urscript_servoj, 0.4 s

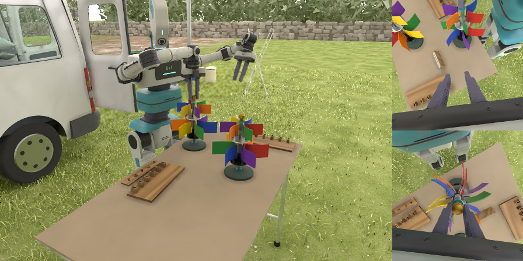R joints 111 10 -87 105 -68 91 -61, 326 24 1092, 0 0 -100, 39 92 0, 29. L joints 114 74 -89 94 -57 104 -63, 399 340 1159, -3 -42 -91, -100 5 1, 38. Torso joints 403. Base. Camera 1439 -1085 1527, -65 66 -38, 71 70 -1
servoj([1.9373, 0.1765, -1.5165, 1.8401, -1.1955, 1.5861, -1.0687]) # right
rq_move(197) # right
servoj([1.9941, 1.2933, -1.5530, 1.6456, -0.9902, 1.8137, -1.0914]) # left
rq_move(180) # left
set_torso([0.403])
set_base([0.000, 0.000, 0.0000])

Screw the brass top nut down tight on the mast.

servoj([2.0315, 0.1792, -1.6124, 1.8399, -1.1224, 1.4911, -0.2735]) # right
rq_move(201) # right
servoj([1.9917, 1.2953, -1.5543, 1.6472, -0.9915, 1.8107, -1.0937]) # left
set_torso([0.404])
set_base([0.000, 0.000, -0.0002])
